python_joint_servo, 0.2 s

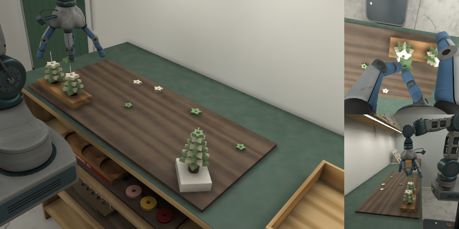R joints -78 69 -14 116 0 77 -44, 352 205 188, 0 0 -100, 59 81 0, 5, tips 0 -12 158, 97 0 156, 0 13 158, -98 0 155. Torso joints 564. Base. Camera -202 -710 639, 64 54 -54, 67 -74 6
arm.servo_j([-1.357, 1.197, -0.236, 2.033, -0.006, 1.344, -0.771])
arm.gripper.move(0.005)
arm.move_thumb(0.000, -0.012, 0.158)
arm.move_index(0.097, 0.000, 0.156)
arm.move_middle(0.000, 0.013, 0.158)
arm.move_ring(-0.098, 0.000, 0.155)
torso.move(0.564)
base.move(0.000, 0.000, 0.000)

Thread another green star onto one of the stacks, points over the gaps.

arm.servo_j([-1.361, 1.199, -0.229, 2.062, -0.003, 1.309, -0.764])
arm.gripper.move(0.000)
arm.move_thumb(0.000, 0.002, 0.150)
arm.move_middle(0.000, -0.008, 0.146)
arm.move_ring(-0.097, 0.000, 0.156)
